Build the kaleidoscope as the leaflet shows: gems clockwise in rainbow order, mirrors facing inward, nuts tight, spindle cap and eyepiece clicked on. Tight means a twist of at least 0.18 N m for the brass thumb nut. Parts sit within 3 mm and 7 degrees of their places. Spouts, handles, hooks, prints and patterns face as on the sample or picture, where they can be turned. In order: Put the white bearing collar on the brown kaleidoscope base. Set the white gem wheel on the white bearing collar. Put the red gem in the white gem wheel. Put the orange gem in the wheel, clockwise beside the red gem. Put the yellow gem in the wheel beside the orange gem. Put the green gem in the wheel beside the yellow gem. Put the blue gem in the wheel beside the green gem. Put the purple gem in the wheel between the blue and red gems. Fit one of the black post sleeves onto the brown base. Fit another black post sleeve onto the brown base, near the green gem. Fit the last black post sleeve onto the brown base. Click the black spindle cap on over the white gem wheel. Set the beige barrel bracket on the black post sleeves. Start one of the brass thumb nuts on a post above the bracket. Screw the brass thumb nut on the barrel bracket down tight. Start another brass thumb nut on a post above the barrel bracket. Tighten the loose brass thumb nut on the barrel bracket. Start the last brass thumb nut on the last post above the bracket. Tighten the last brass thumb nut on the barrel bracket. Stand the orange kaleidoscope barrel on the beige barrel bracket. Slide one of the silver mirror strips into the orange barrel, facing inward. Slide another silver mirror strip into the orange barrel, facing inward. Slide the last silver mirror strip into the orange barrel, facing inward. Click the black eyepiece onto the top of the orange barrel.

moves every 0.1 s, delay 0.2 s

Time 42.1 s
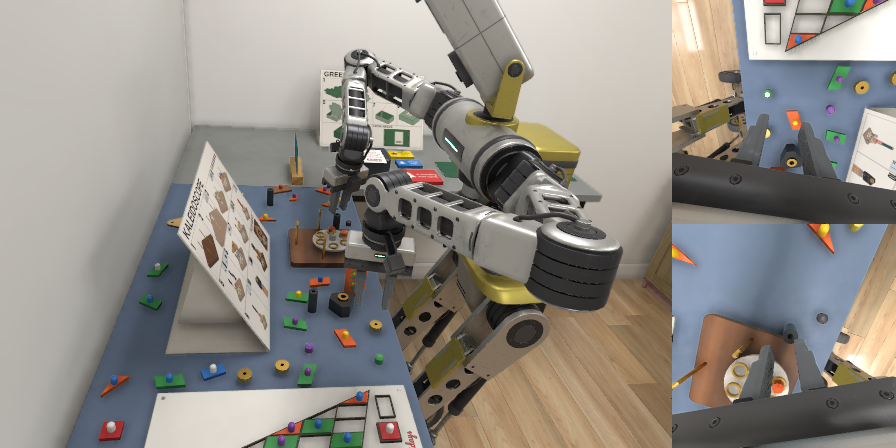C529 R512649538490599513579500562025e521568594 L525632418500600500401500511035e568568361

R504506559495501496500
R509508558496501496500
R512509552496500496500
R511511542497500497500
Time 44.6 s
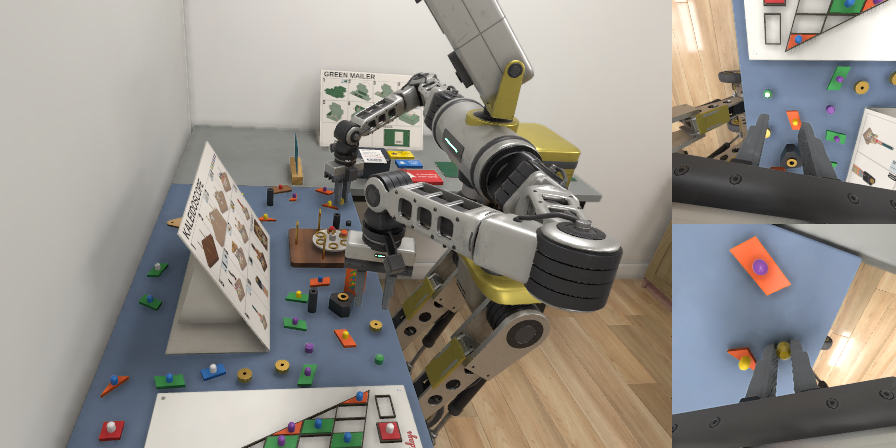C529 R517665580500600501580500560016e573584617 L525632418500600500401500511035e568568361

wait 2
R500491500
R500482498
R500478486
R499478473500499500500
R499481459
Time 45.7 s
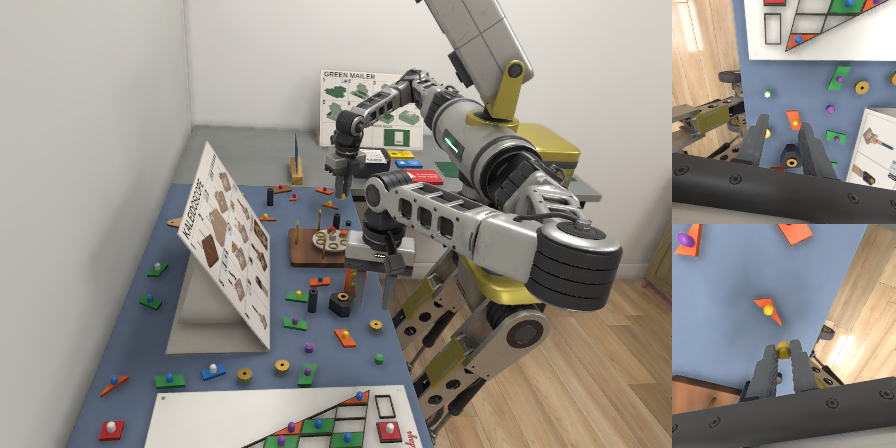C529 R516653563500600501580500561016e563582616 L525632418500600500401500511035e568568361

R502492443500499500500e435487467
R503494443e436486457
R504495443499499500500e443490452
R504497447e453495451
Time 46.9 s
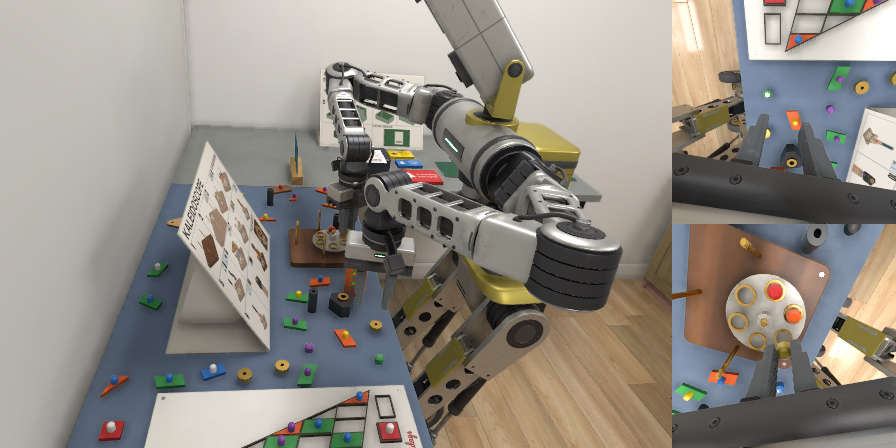C529 R518651510500600499578500563016e509575579 L525632418500600500401500511035e568568361

R499508500
R498514500
R499514500
R500510499
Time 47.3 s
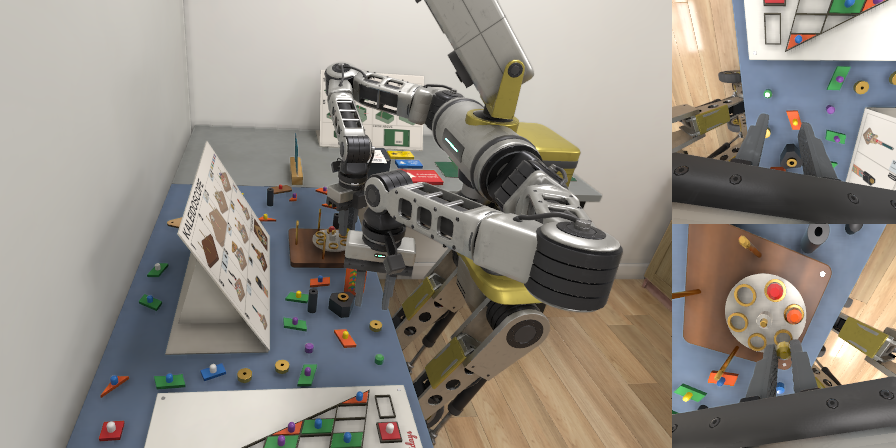C529 R518652510500600499578500563016e509576579 L525632418500600500401500511035e568568361

R500507499
R500505500
R500503501
hold
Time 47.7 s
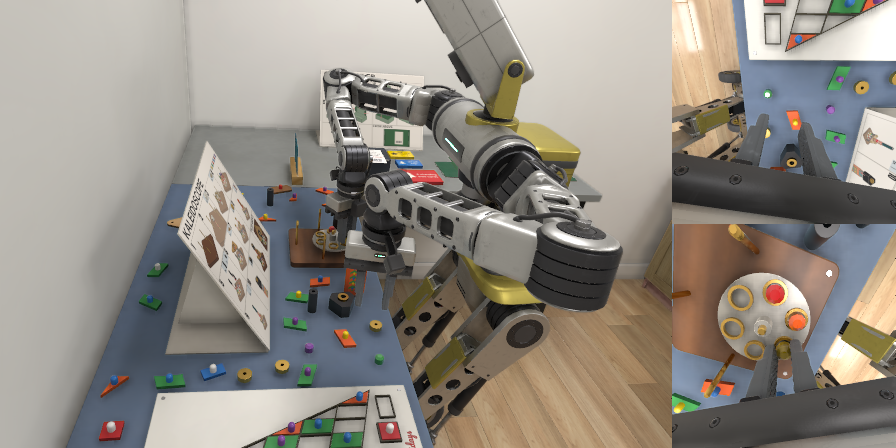C529 R518657510500600500578500563016e508579578 L525632418500600500401500511035e568568361

R500500500
hold
R500500500501500500510
R500500500501500500506
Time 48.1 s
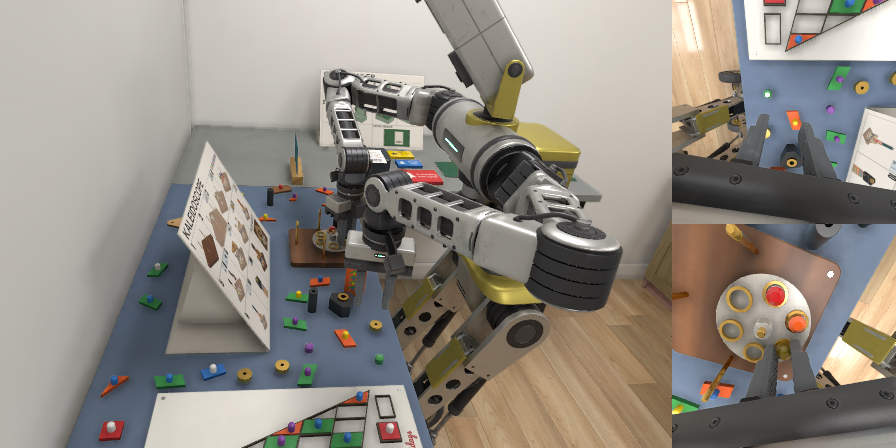C529 R518658510500600499578500563016e508579578 L525632418500600500401500511035e568568361

hold
hold
R500498500 L500501500
R500491500 L503508500500503500500
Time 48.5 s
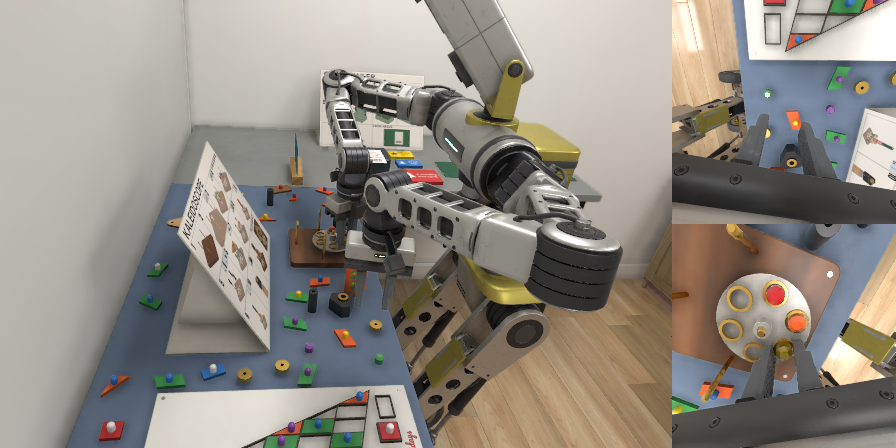C529 R518658510500600500578500563022e508579577 L525632418500600500401500511035e568568361

R499482502 L506517501500506500497
R497475514500503500503 L509529501500510500500
R494472529500505500505 L512538501500513500500
R492473543500507500500 L513540502500514500500
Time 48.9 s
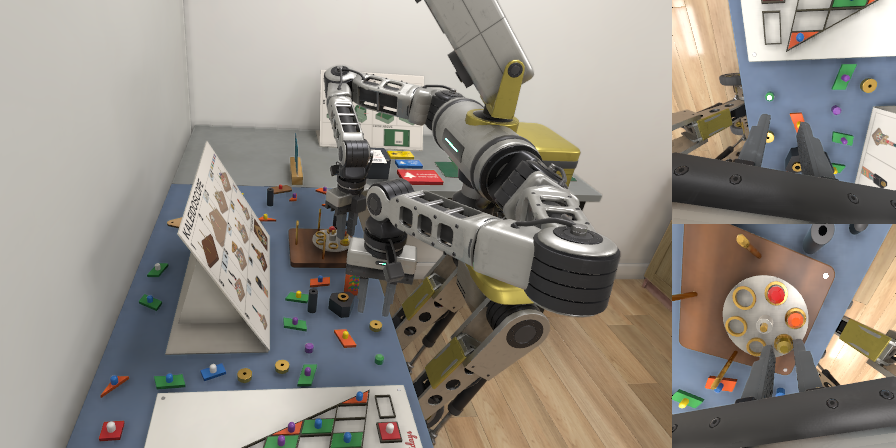C529 R517652511500600500578500563023e508577579 L527637418500600500401500517032e569569360

R491475551500508500500 L512536502500512500500e498515499
R490478554500509500500 L509526502500509500500e498514500
R489479555500509500505 L505517501500505500500
R489480556501509500500 L502510500500503501500
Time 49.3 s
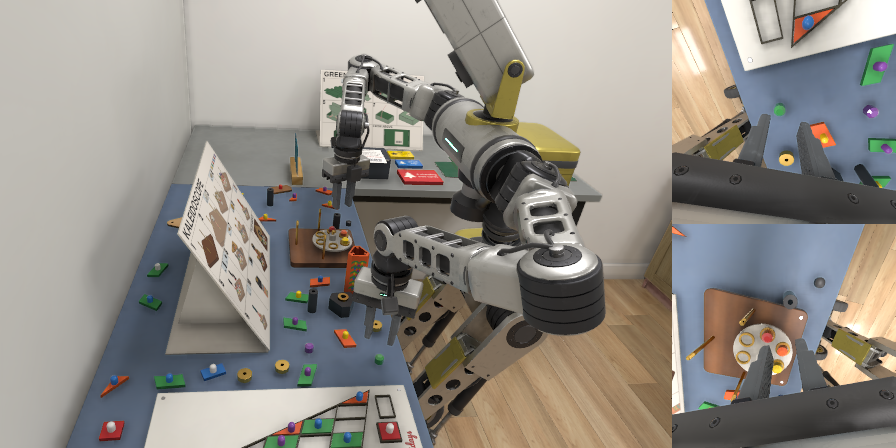C529 R514641530500600500584500554027e524572597 L532654418501600500406501535032e568575360

R489482557501509500503 L501506500
R490486554501509500500
R491490549501508499500
R492495537501506500500
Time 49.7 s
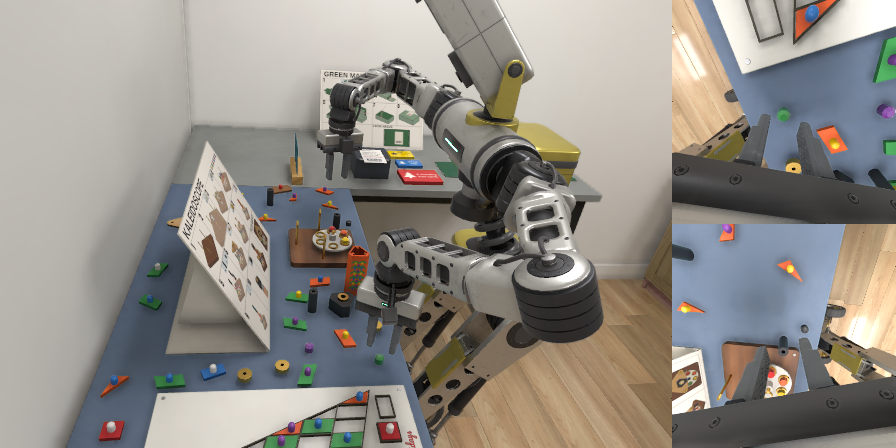C529 R510632554500600499591501542035e549576613 L533658419500600500408500539032e567578360

R495501525501504500500
R497504513501502500500
R498505506
hold
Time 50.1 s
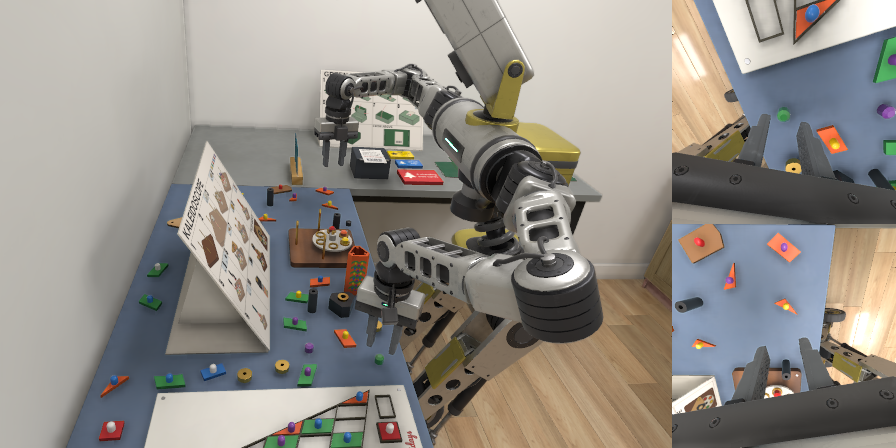C529 R508631568500600500594500534035e561580616 L533658419500600500408500539032e567578360

hold
hold
L500508500
L500515500
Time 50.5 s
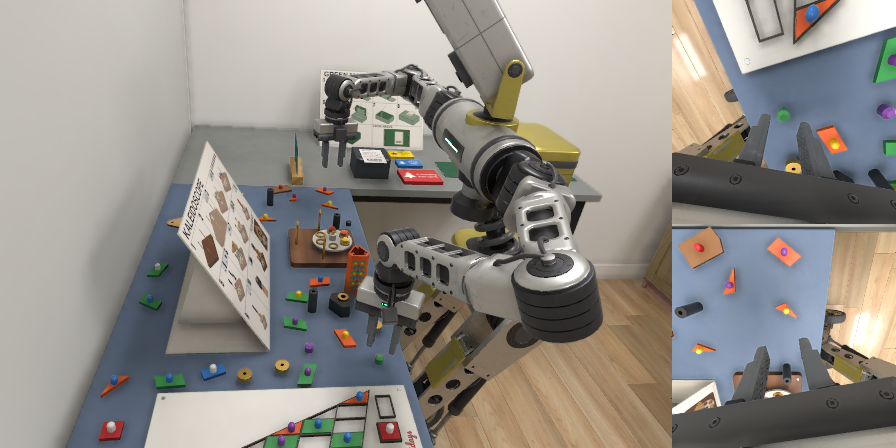C529 R507632569500600500594500534035e562580616 L533657419500600500408500539032e567578360

L501516500500501499500
Re499500500 L501514500e497509501
L500510500e501511500
L500506500
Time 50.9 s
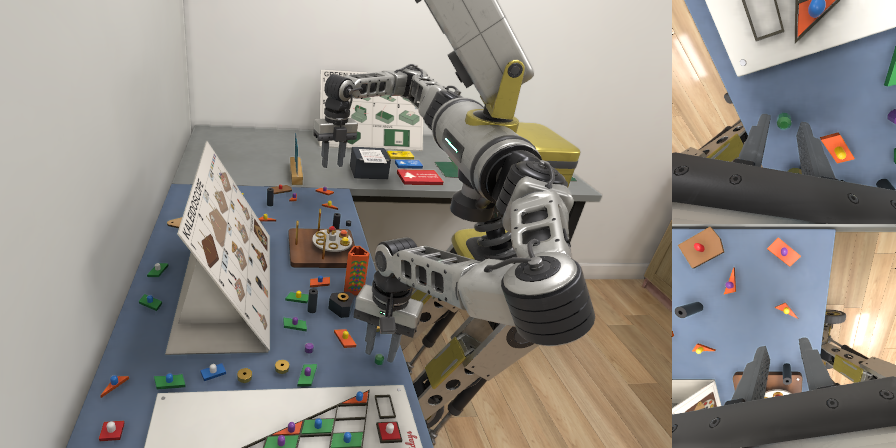C529 R507632569500600500594500534035e562580616 L533663419501600500408501540032e565580360

L500503500
hold
hold
L500500500500500500480
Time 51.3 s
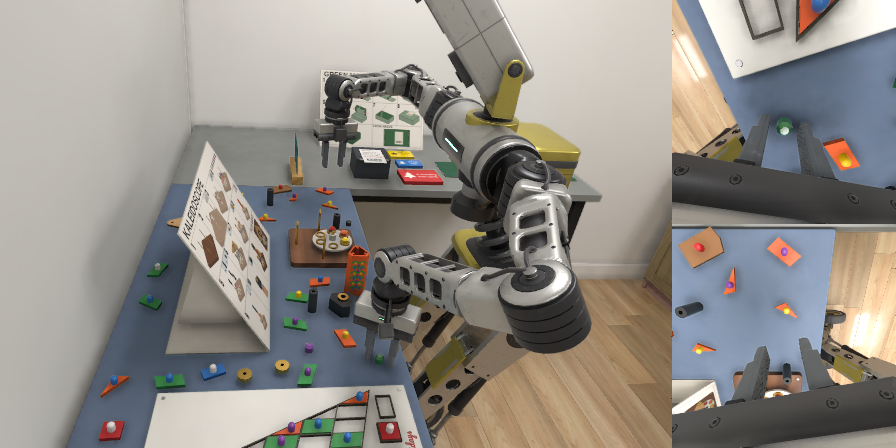C529 R507632569500600500594500534035e562580616 L533666419501600500408501540032e565583360

hold
hold
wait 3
L500490500
L499478501
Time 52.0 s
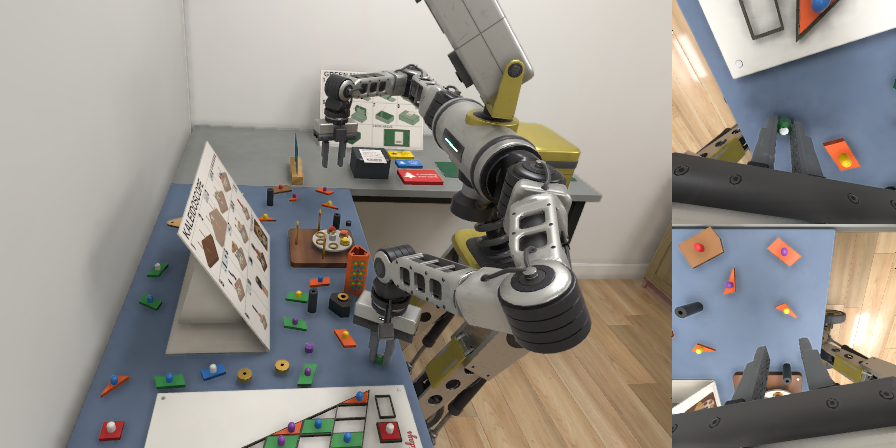C529 R507632569500600500594500534035e562580616 L533666419501600500408501540016e565583360

L498465503
L496456508500499500500
L489454521
L483457534e457477515
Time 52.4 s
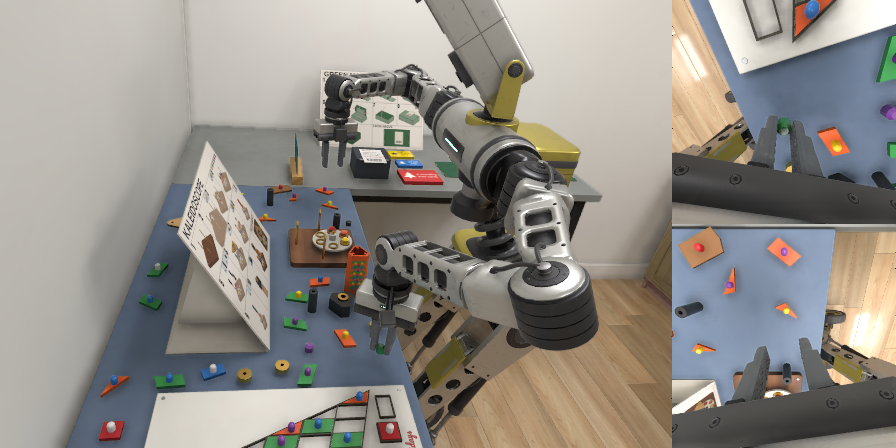C529 R507632569500600500594500534035e562580616 L533657419500600500408500540016e568580360

L477468545e441475527
L475479552500499500500
L475489557
L477495559
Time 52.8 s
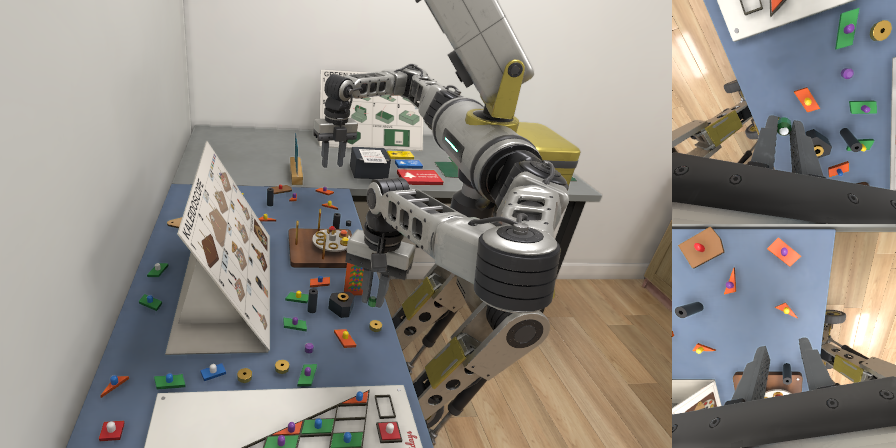C529 R507632569500600500594500534035e562580616 L526639432500600499408500539016e552571366

L480499560e452495552
L482500561501499501500e459496556
L485501562e466498556
L488502562
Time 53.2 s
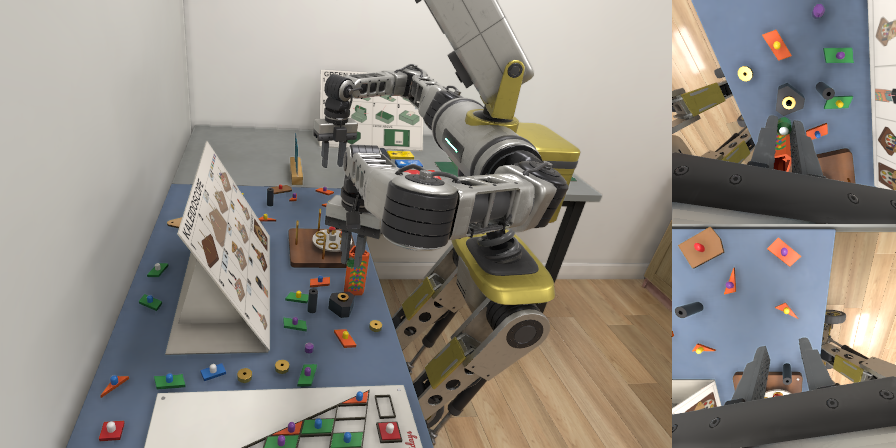C529 R507632569500600500594500534035e562580616 L517636457501600499408501538016e528567388

L491505562501499500500
L493510560
L494519555
L496526547
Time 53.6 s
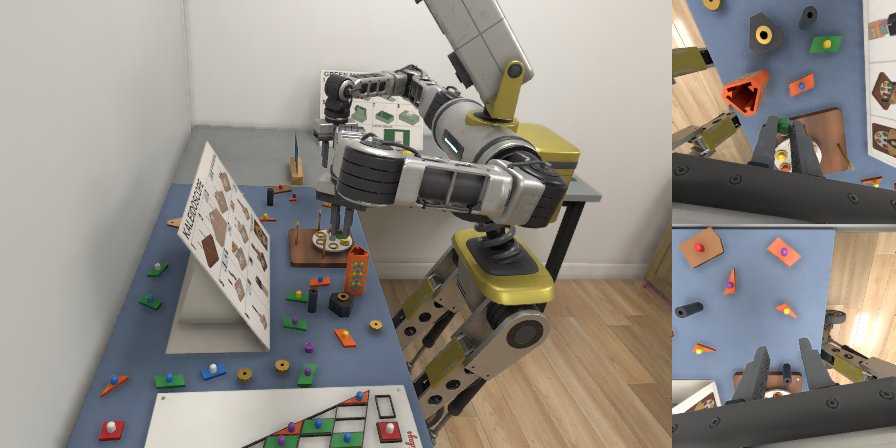C529 R507632569500600500594500534035e562580616 L512637484500600499407501536016e515568414

L497527530
L498523514
L498516504
L499510501
